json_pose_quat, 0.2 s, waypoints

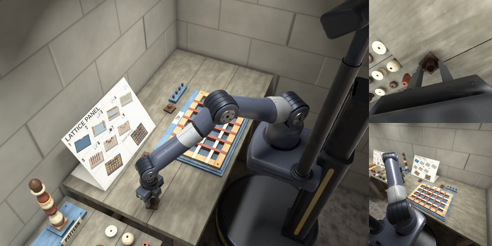R 454 477 39, 0 0 -100, -21 -98 0, 40. Base. Camera 36 1026 1227, 30 -61 -73, -90 -43 -1
{"arm": {"position": [0.454, 0.477, 0.039], "rotation": [0.001, 0.994, -0.106, 0.001], "gripper": 0.040}, "base": [0.000, 0.000, 0.000]}

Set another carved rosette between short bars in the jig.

{"arm": {"position": [0.453, 0.477, 0.039], "gripper": 0.000}}
